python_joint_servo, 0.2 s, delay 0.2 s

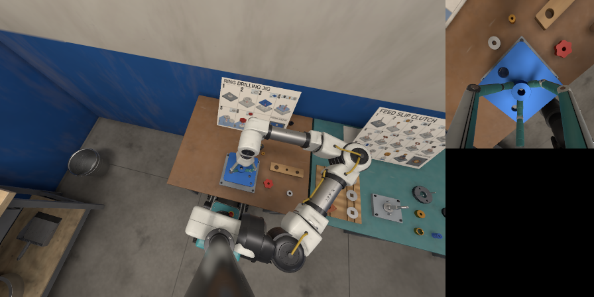R joints 101 29 -88 122 -80 92 75, 324 -13 112, -4 -1 -100, -94 -33 4, 36, tips 0 -21 198, 22 14 200, -23 14 199. Torso joints 315. Base. Camera 87 11 954, 34 11 -93, 30 -95 0
arm.servo_j([1.766, 0.502, -1.538, 2.137, -1.388, 1.602, 1.307])
arm.gripper.move(0.036)
arm.move_thumb(0.000, -0.021, 0.198)
arm.move_index(0.022, 0.014, 0.200)
arm.move_middle(-0.023, 0.014, 0.199)
torso.move(0.315)
base.move(0.000, 0.000, 0.000)

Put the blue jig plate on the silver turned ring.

arm.servo_j([1.749, 0.502, -1.550, 2.142, -1.410, 1.592, 1.309])
arm.gripper.move(0.037)
arm.move_thumb(0.000, 0.010, 0.187)
arm.move_index(-0.030, -0.011, 0.172)
arm.move_middle(0.029, -0.012, 0.171)
